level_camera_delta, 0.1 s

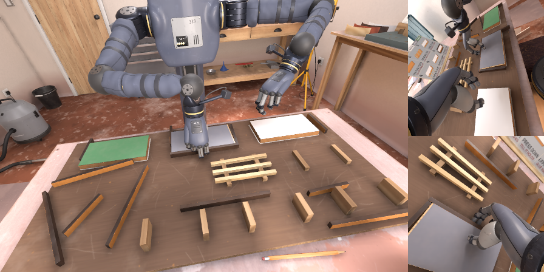R -35 444 495, -4 90 42, 9 43 -90, 32, tips 15 24 124, 24 71 126, 6 71 125, -10 40 66, -21 39 60. L 205 358 586, 0 100 0, 81 0 59, 31, tips 15 -24 125, 24 -70 125, 6 -70 126, -10 -40 66, -22 -39 60. Base. Camera 482, -4 63 78, 100 6 0

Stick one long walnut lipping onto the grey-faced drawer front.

R500500501500500500498t500500500i500498499m500497499r500500500l500500499 L500500500500500500499t500500500i500500500m500500500r500500499l500500500 B500500500
